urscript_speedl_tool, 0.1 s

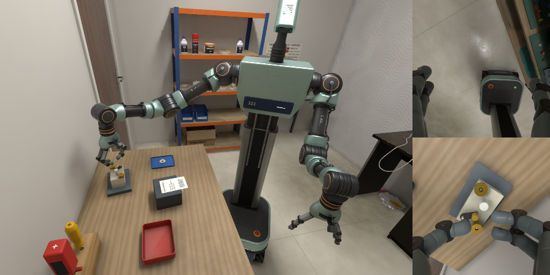R -385 579 715, 0 100 0, -54 0 -84, 23, tips 0 -21 130, 12 20 130, -12 20 130. L 418 639 436, 0 100 0, -96 0 28, 126, tips 0 75 145, 12 -74 147, -12 -74 147. Base. Camera 724, 3 52 86, 100 -5 0

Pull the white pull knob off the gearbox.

speedl(in_tool([-0.010, 0.021, 0.102, 0.00, 0.00, 0.00]), a=5) # right
rq_move(207) # right
set_thumb([0.000, 0.000, 0.000]) # right
set_index([0.000, 0.000, 0.000]) # right
set_middle([0.000, 0.000, 0.000]) # right
speedl(in_tool([0.000, 0.000, 0.000, 0.00, 0.00, 0.00]), a=5) # left
rq_move(0) # left
set_thumb([0.000, 0.000, 0.000]) # left
set_index([0.000, 0.000, 0.000]) # left
set_middle([0.000, 0.000, 0.000]) # left
set_base([0.000, 0.000, 0.00])
